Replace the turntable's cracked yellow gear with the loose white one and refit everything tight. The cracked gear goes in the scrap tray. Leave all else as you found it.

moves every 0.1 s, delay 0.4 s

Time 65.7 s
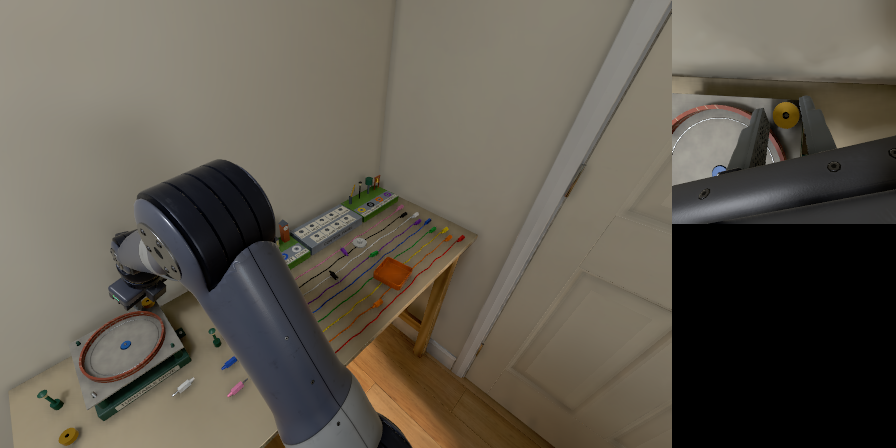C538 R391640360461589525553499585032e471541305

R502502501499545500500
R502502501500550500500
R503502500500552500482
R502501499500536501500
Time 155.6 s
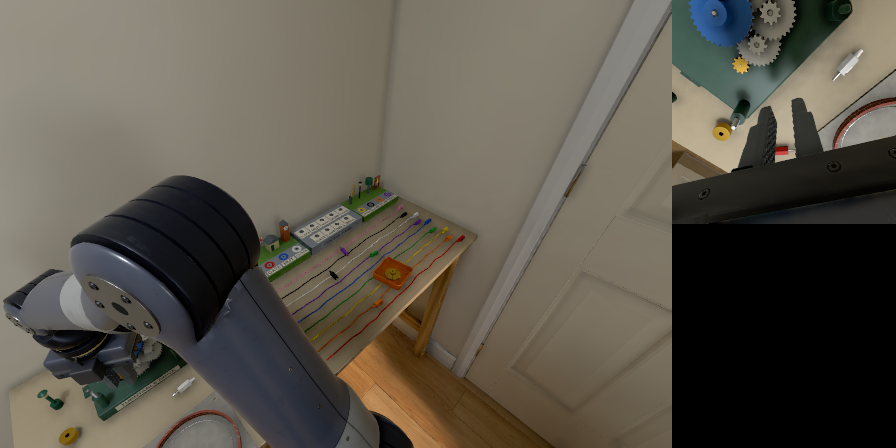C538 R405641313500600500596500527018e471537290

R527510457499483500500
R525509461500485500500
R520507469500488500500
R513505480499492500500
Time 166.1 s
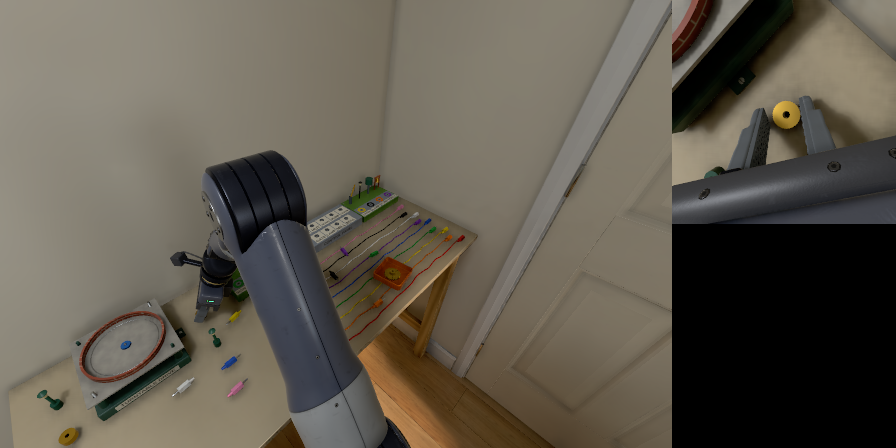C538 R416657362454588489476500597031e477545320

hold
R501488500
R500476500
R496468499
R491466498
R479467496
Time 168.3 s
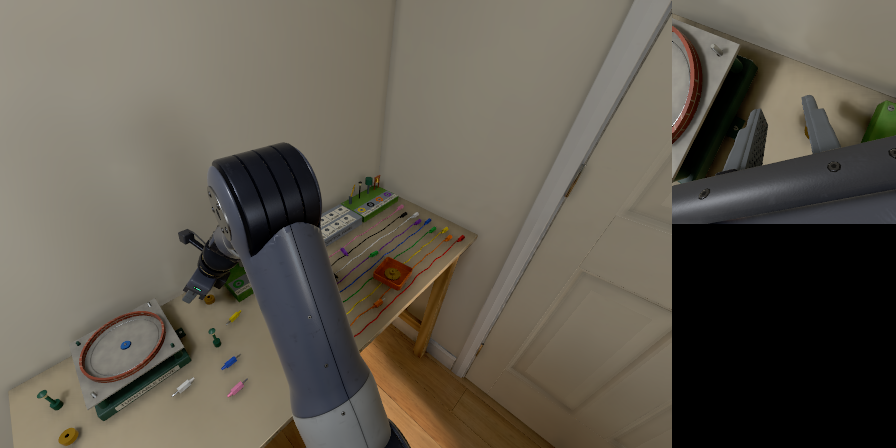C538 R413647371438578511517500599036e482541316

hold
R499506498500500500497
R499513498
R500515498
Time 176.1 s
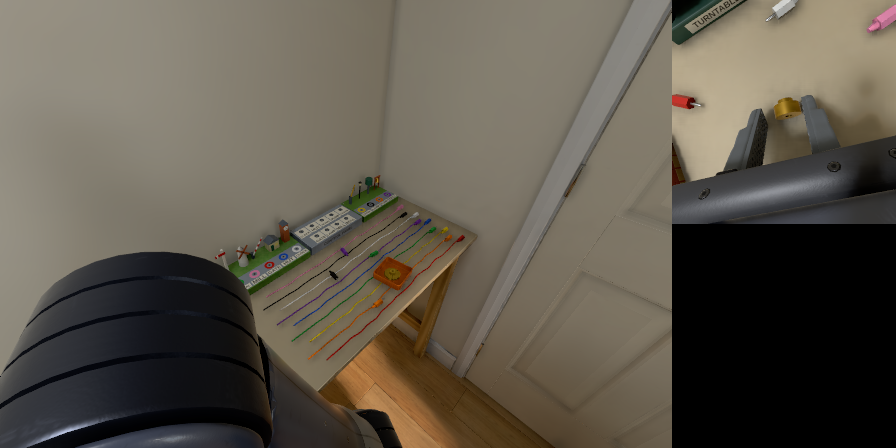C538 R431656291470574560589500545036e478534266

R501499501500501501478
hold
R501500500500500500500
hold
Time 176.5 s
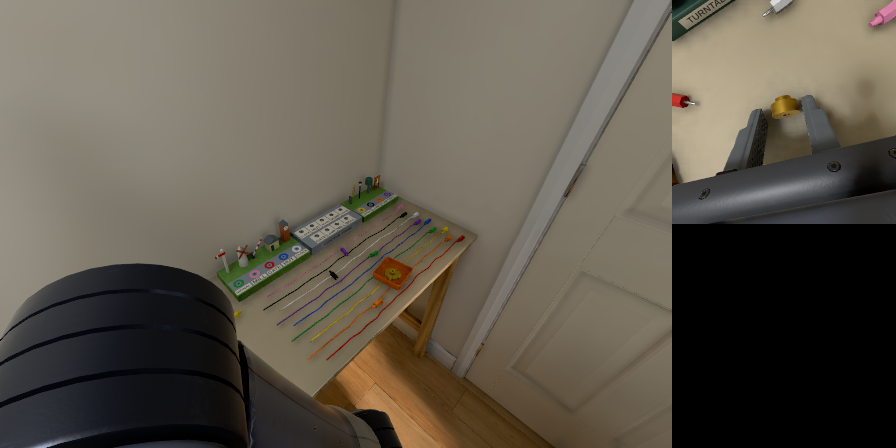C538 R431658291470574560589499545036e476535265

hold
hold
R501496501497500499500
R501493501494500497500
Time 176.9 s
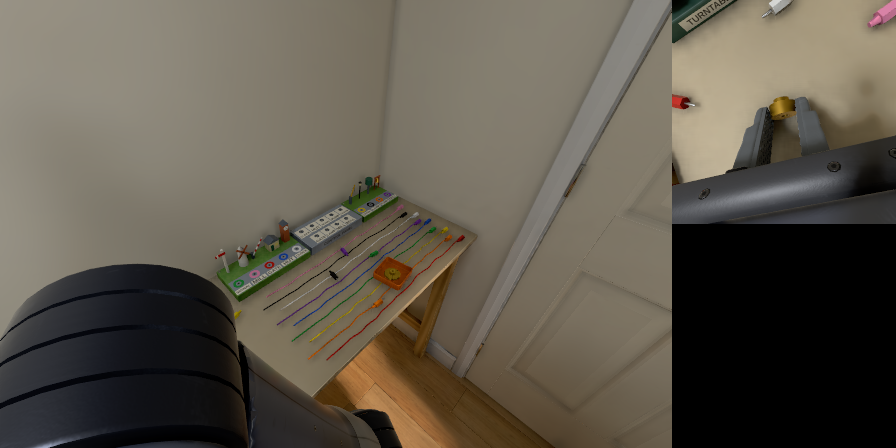C538 R431657291470574560589500545024e476535265

R501492501487500493500
R501493500480500489500
R500494500476500488500
R499496500475500488500
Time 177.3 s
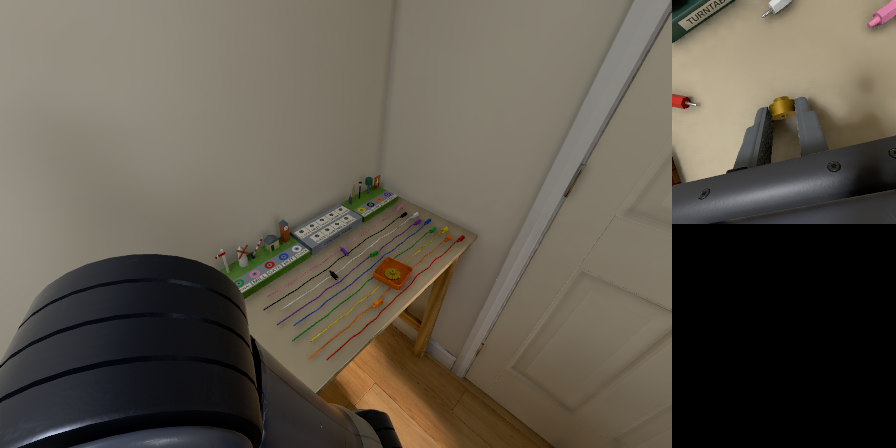C538 R431656291471576558589500545024e478534266

R500498500474500487500
R501499500472499486500
R500500499471499485500
R500500498471499485500
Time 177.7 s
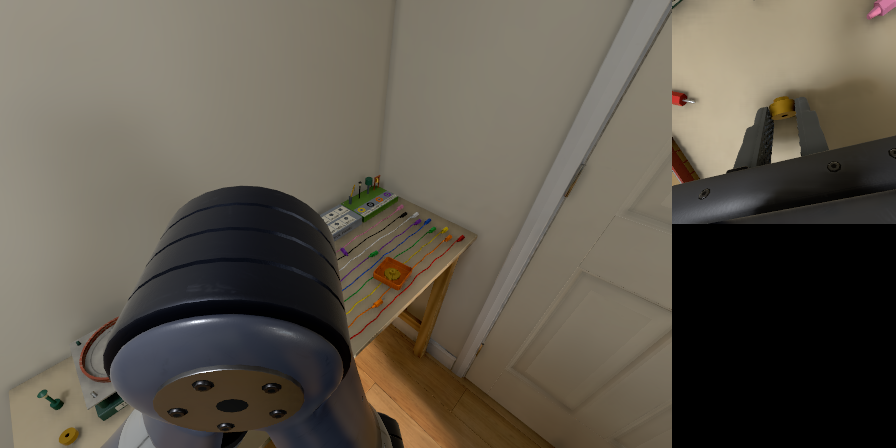C538 R432654291485594532590499544024e488530275

R500500498471499486500
R501500499472500487500
R501502499473500487500
R501503500475499487500
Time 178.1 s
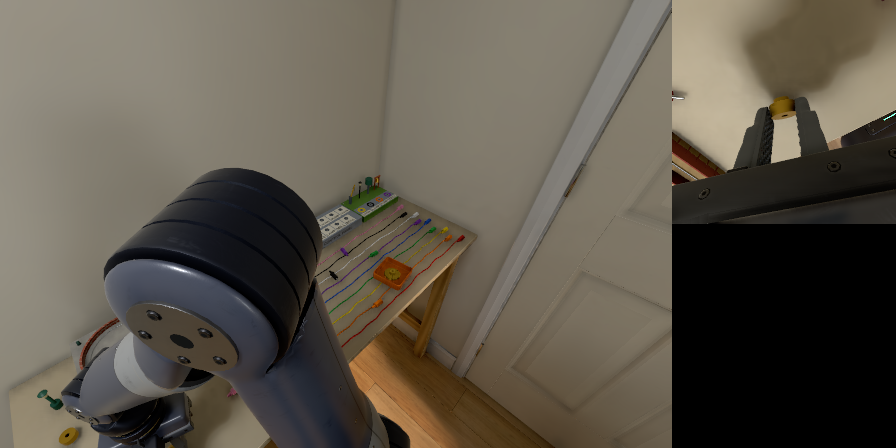C538 R432654291506599490590499544024e484531282

R502504500479499489500
R502506499483500491500
R501507499489501494500
R501506500496500498500
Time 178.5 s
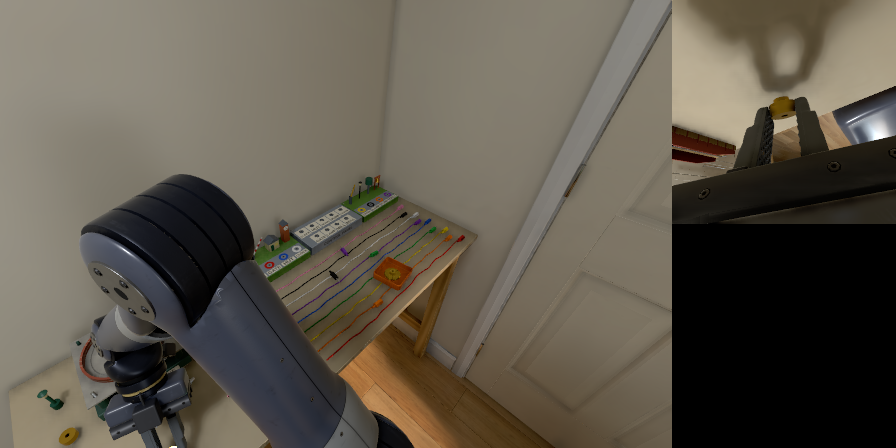C538 R432654290525583450589500545024e468539295

R502503500
hold
R501500500
hold
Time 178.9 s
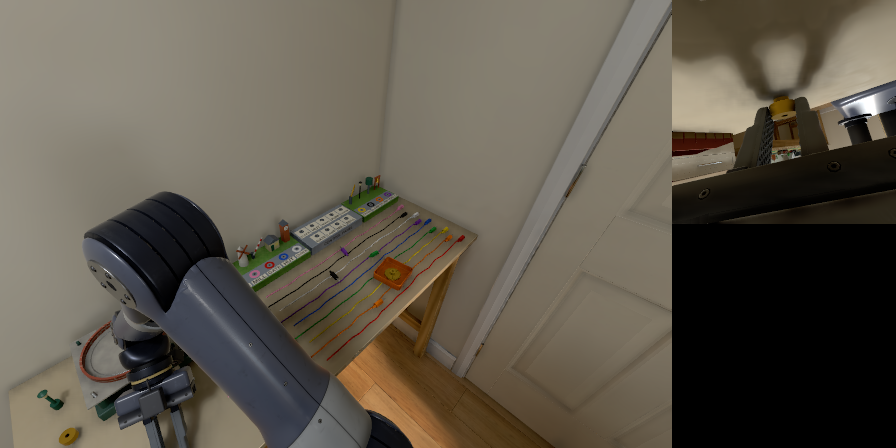C538 R432657290534567434589500545024e457549304

R501500500500500500514
hold
hold
hold
hold
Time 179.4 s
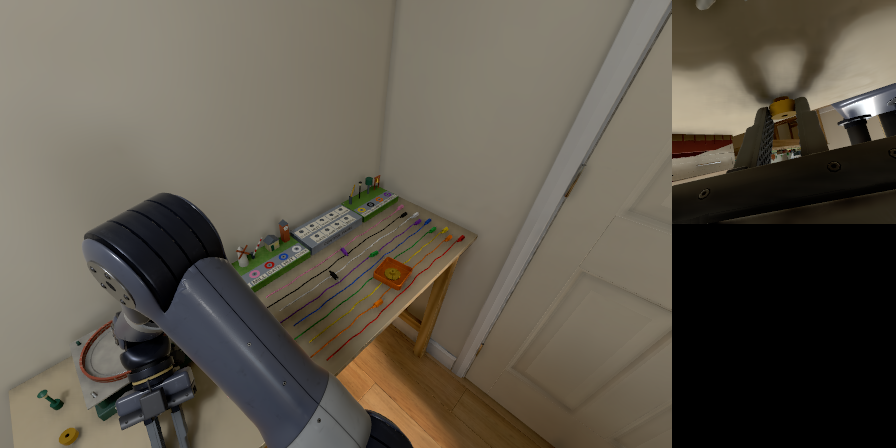C538 R432657290534567434589500545024e456550305

R501496500504500502500
R501491500509499505500
R500490499516497509500
R500492500523496513500
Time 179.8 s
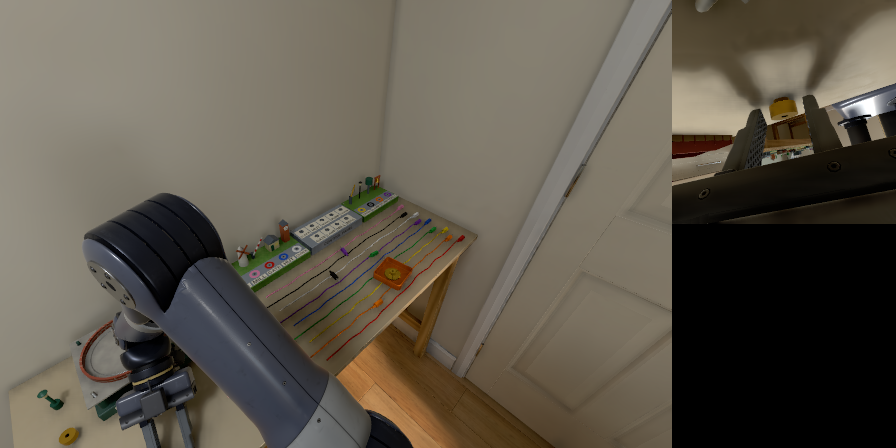C538 R432657290534567434589500545038e456550305

R500494501527496515500
R500495501529496517500
R500496501529496518500
R500497502529496518494
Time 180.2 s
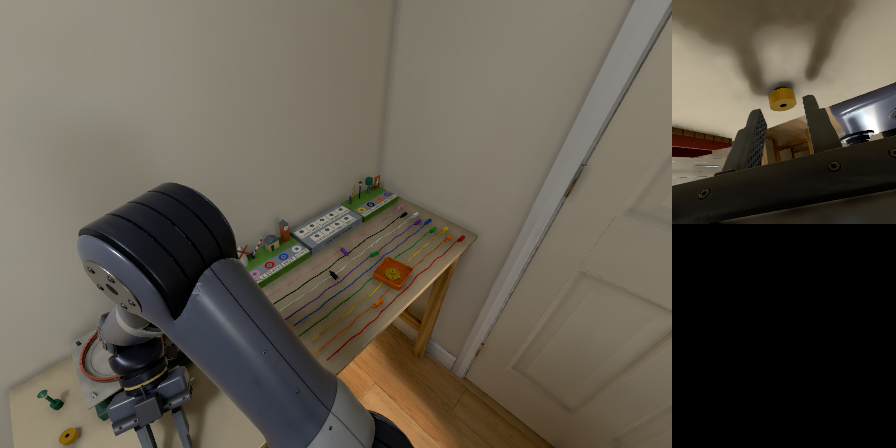C538 R432655290528581448588500548038e462544299

R500498502528496518500
R500498501526496517500
R499498501523496516500
R499499501519497515500
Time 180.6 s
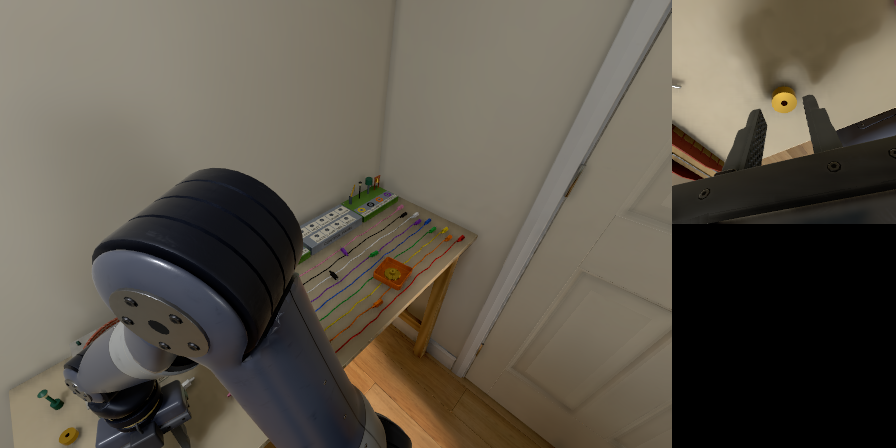C538 R431653291507599490585500553038e480533285

R500500501514498511500
R500500501509499507500
R499500501505500504500
R500500501502500502500
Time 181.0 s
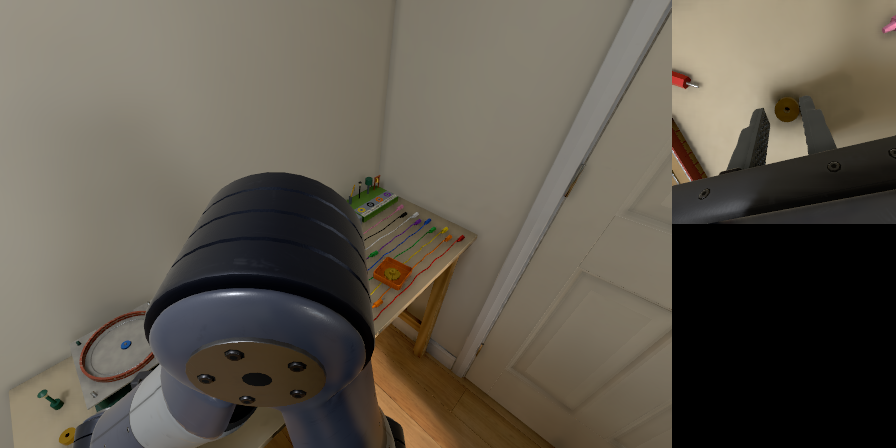C538 R431652291481594527581499558032e492529277

hold
hold
hold
hold
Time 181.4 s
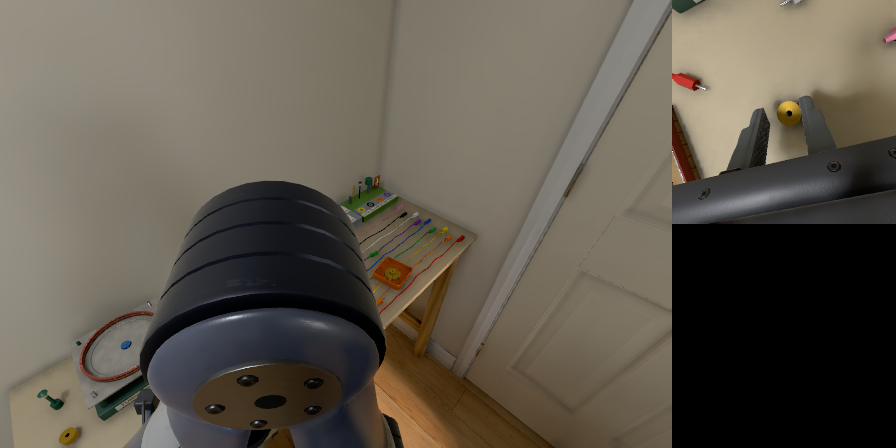C538 R430652291472588538580500560032e492529275

hold
R501500502
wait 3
R501505500
R501510500500500499500
R501510500
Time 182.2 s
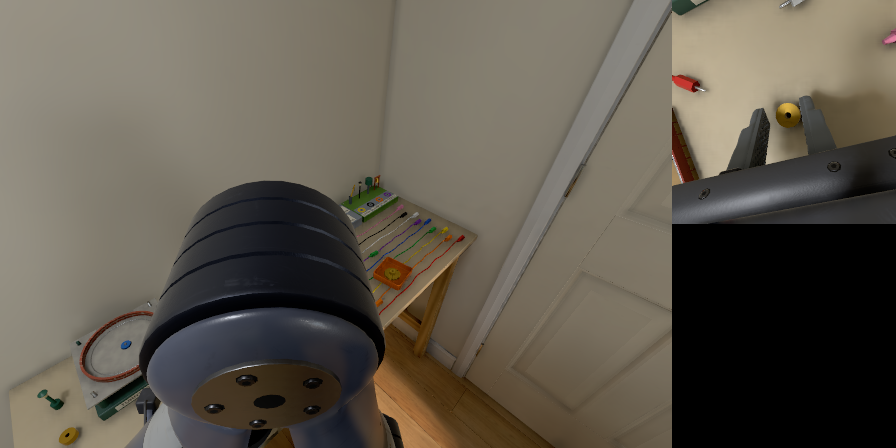C538 R431653292472588538580500560032e492529275

R500508500
hold
R501501501
R501500501
R501500500500500500482
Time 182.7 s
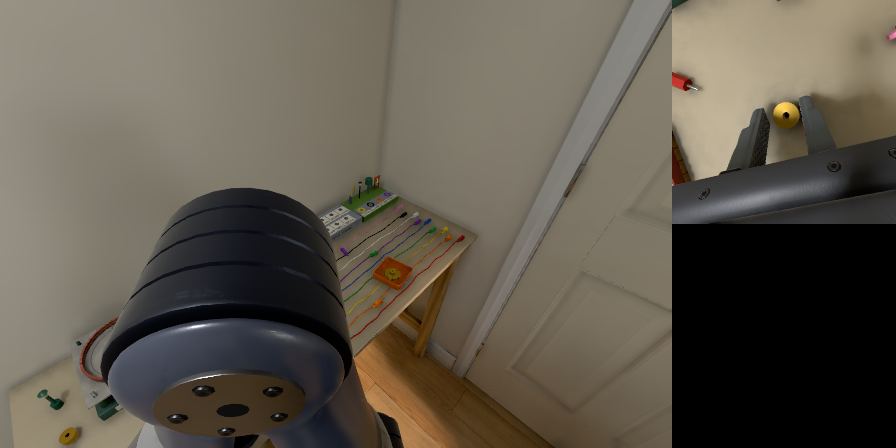C538 R431656292473588538580499560032e488530274

hold
hold
hold
hold
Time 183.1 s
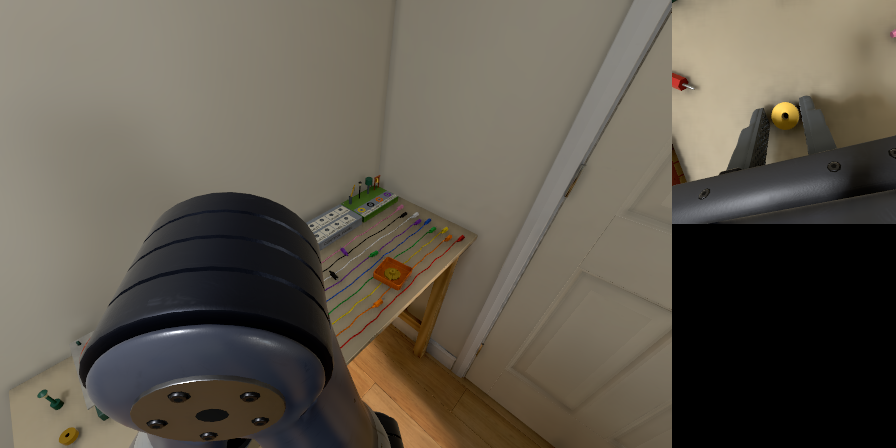C538 R431657292472588538580499560032e486531274

hold
R496488507500496501500
R492476514500491501500
R486472525500486500500
R480474533500484500500
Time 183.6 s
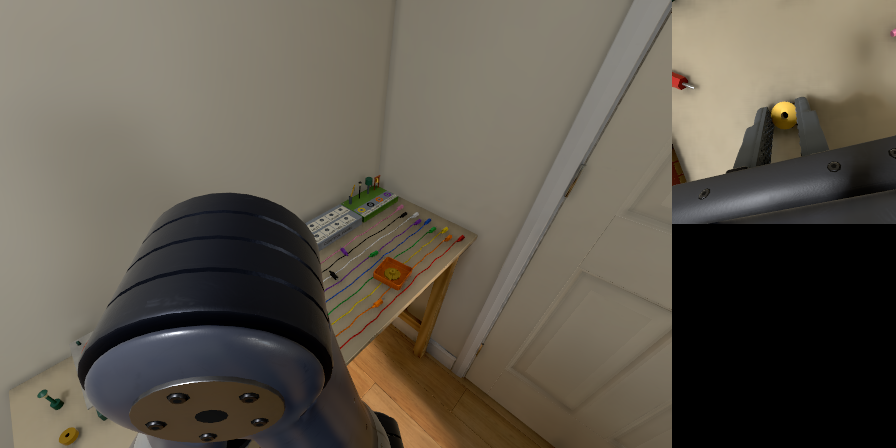C538 R431657291473588538580499560024e486531274

R479478535500483500500
R480480535501483500500
R481483535502483500500
R481485534501483500500
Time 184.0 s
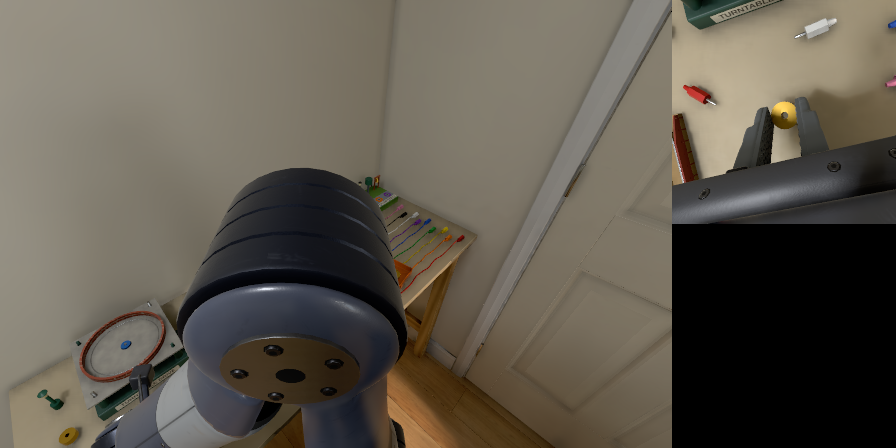C538 R426648299467589532570500572024e495529277

R480485536501483500500
R478485538501482501500
R478486539501482500500
R477487540501481500500
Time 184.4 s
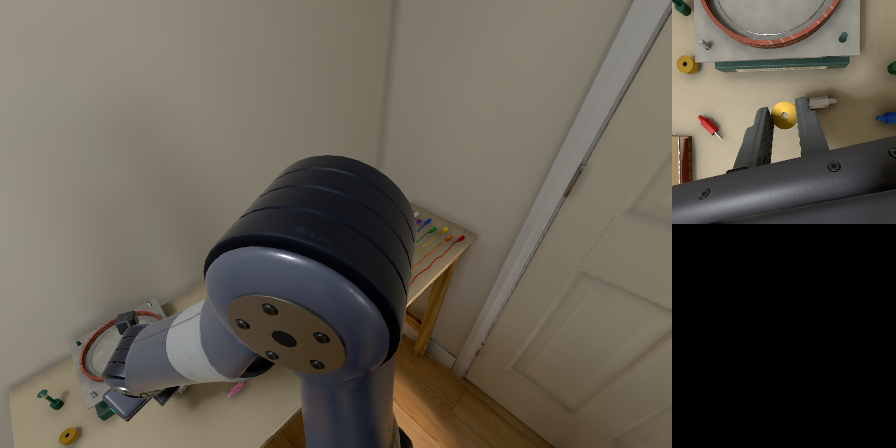C538 R417640315460589523550500587024e498528280

R477489540500481500500
R477491540500481500500
R477494540501481500500
R477498541501481501500
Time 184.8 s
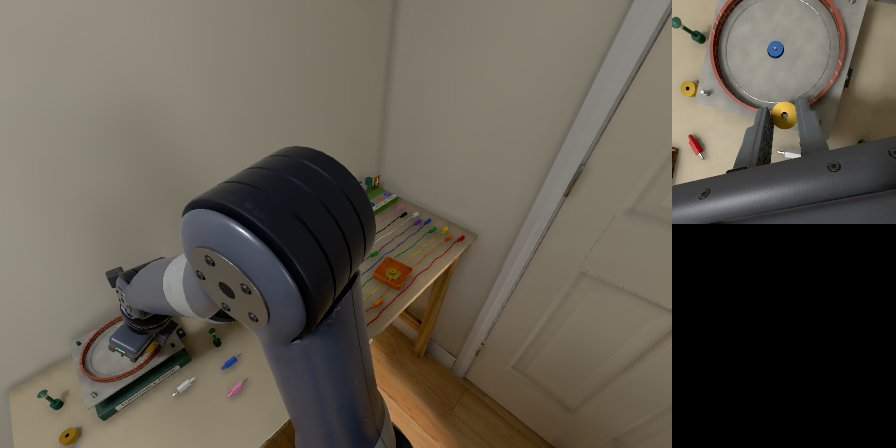C538 R407634332455589512525500597024e491530287

R481506536501483501500
R486515527500485500500
R491517516500489500500
R497510507
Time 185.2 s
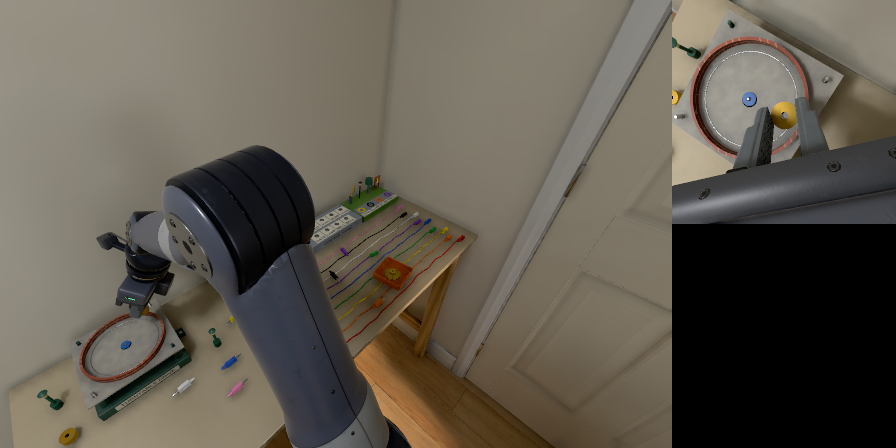C538 R397631349454589498496500600024e481535300

hold
hold
hold
hold
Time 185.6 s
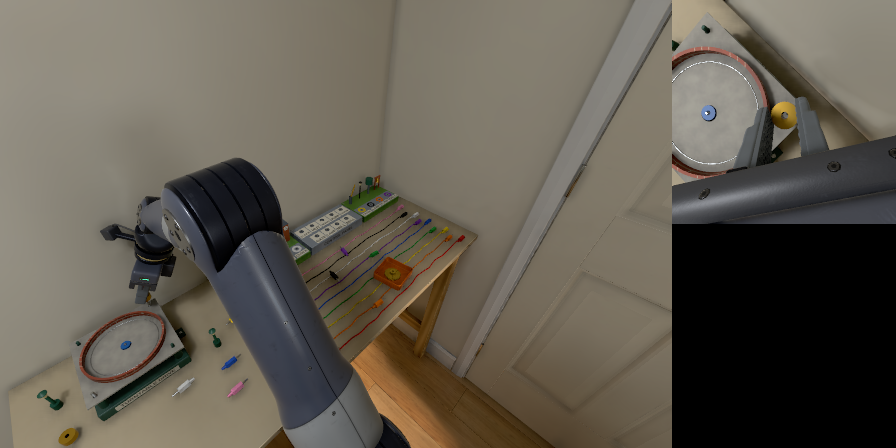C538 R391637359455589489477501597024e471544313

hold
R501498499
R501498498
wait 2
R501499500
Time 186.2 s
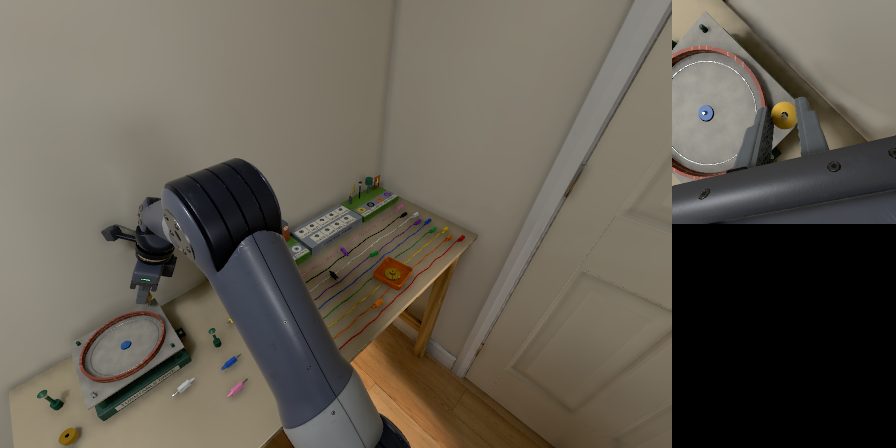C538 R391637360455589489477500597024e471545314

hold
R501501501
R501504501
R500505501
R501504500
R501503500
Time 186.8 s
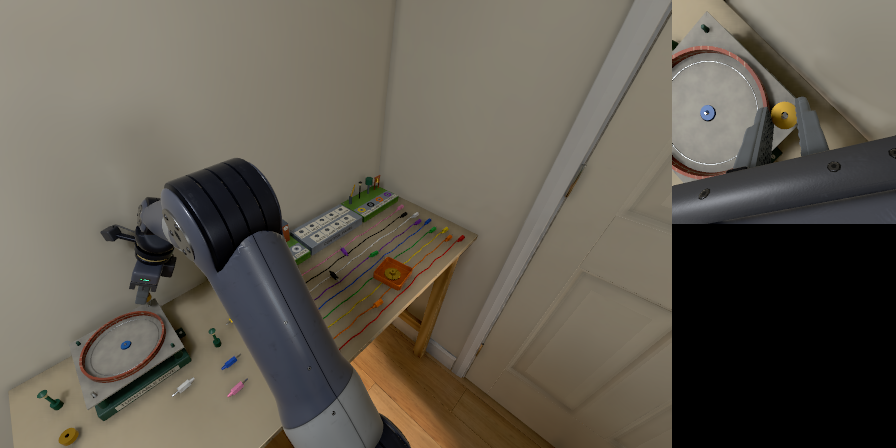C538 R391636359455589489477500597024e471544313

R501504500
R501506500
R501506499
R501503499
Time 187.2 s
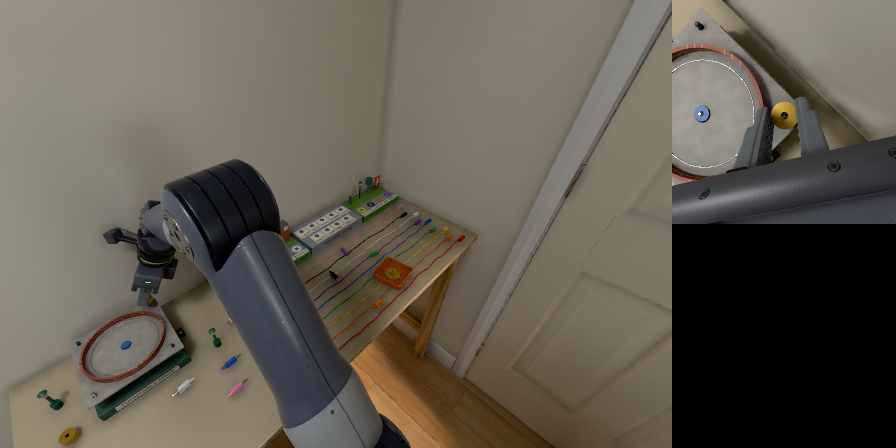C538 R391639360455589489477500597024e470545314

hold
hold
R501500501500519500500
R501500501500539500500
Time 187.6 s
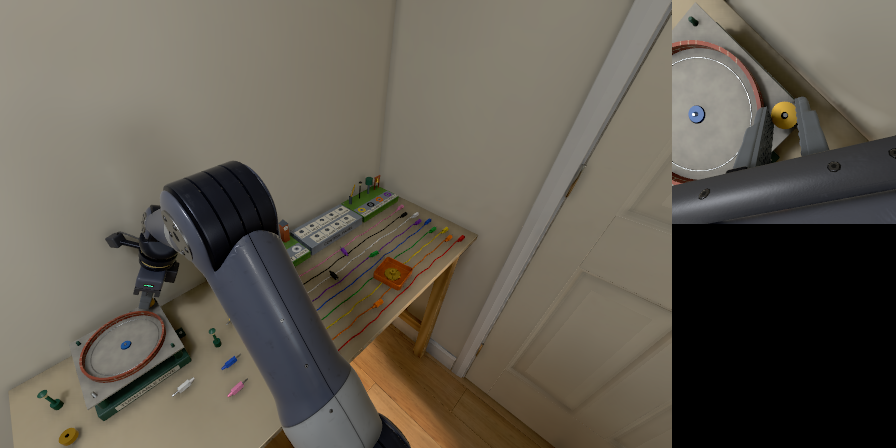C538 R391641360455589489477500597024e469546315

R501500501500542500500
R501500501500537501500
R501500501500534501500
R501500501499532500500
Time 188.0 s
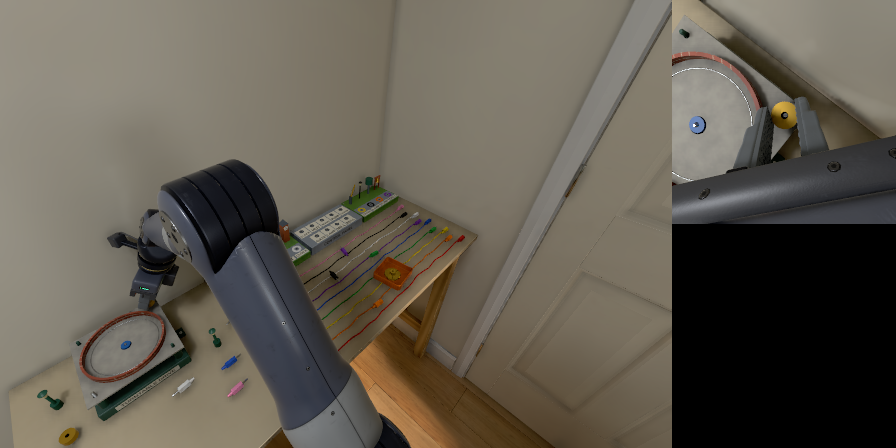C538 R391641360453589499497500600024e470545313

R501500501499533500500
R501500501499534501500
R501500501499535501500
R501500501499539501500
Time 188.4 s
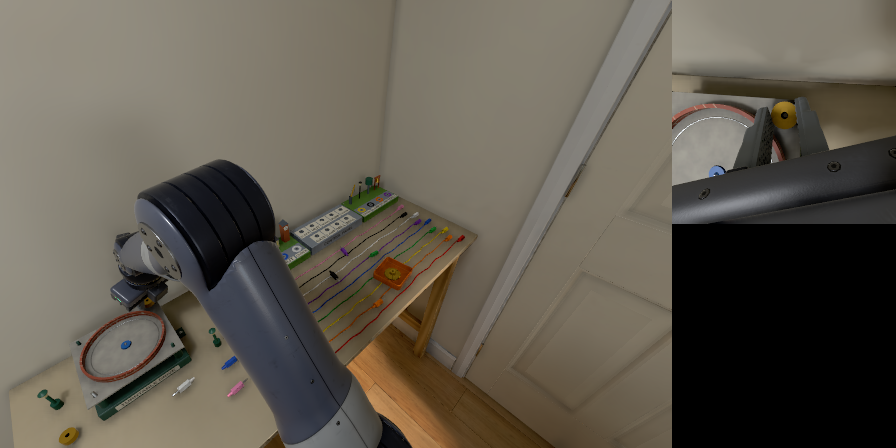C538 R391641361460588525551499586024e471541305

R501500501499543501500
R502500501499548501500
R502500501499552501510
R501500500500540501507
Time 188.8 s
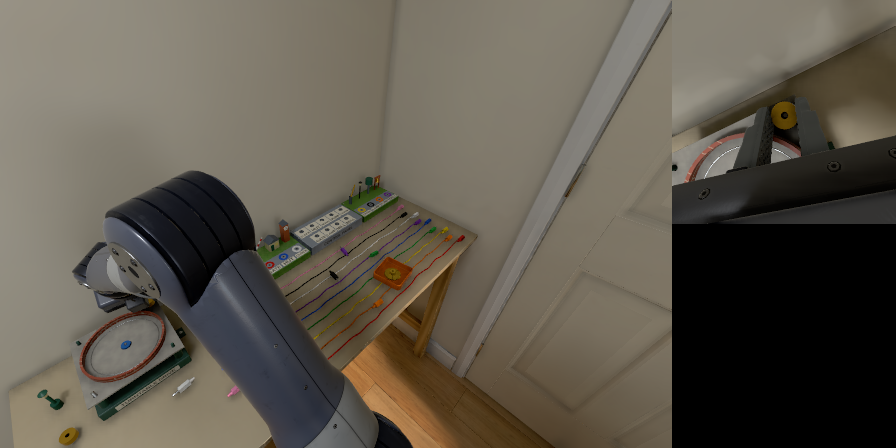C538 R392641361478588542587499548024e466542302

R501500500501519502500
hold
hold
R500498500499485500500
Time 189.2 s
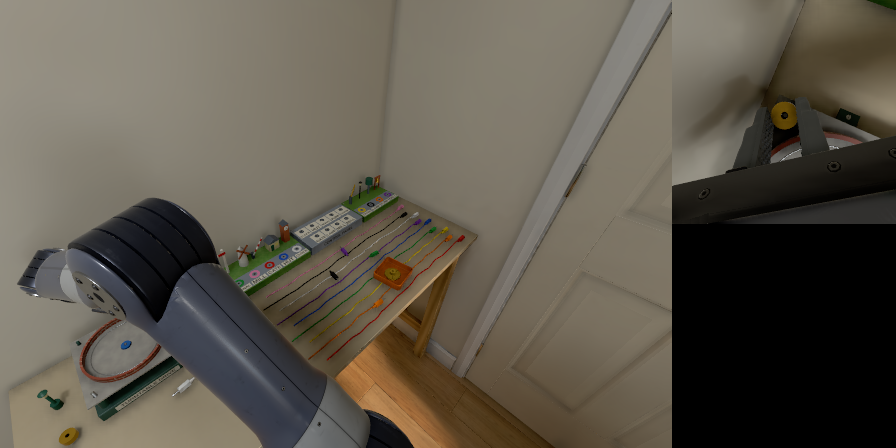C538 R392641361511588546598499479029e455549302

R499497501499462500500
R500496500500451500500
R501497499501451500500
R500497499501455500500
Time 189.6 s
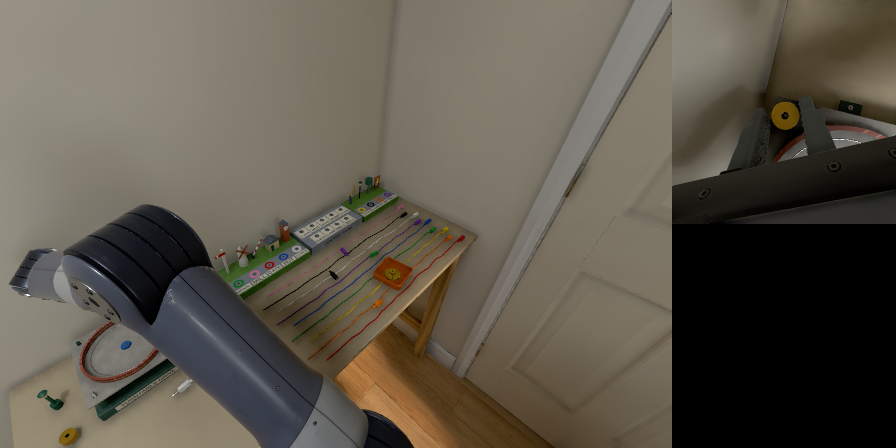C538 R392641361513588546596500473031e453552302

R500497499500460500500
R500499499500464500500
R500500499500466500500
R500500499500467500500
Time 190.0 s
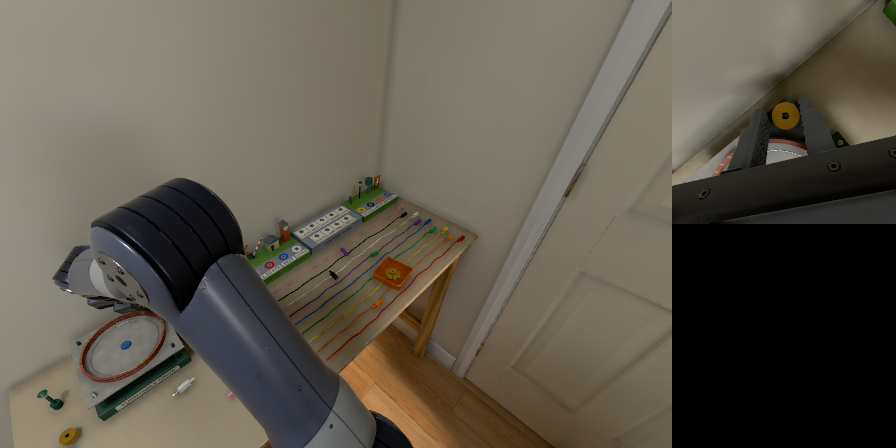C538 R392640361481588543591499541031e463544301

R501500499501467500500
R501501499501466500500
R501501498500462500500
R501501498500457500500
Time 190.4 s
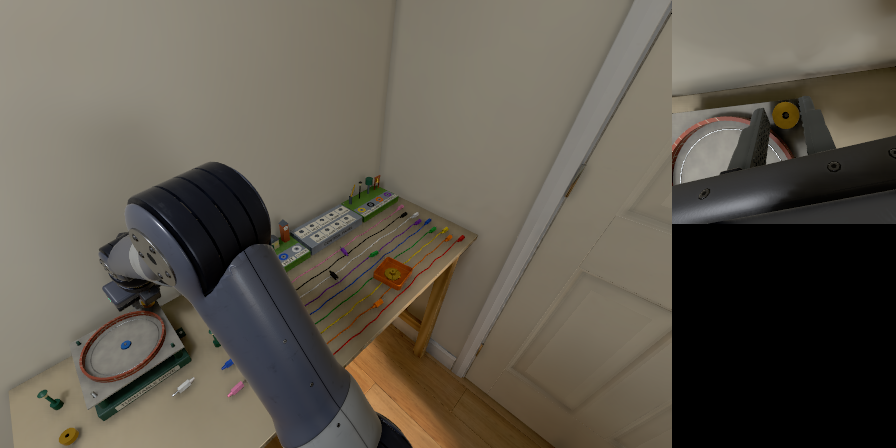C538 R391640360462588527557500582031e470541303

R501501498500460500483
R501501498500477500500
R501500499500492500500
hold
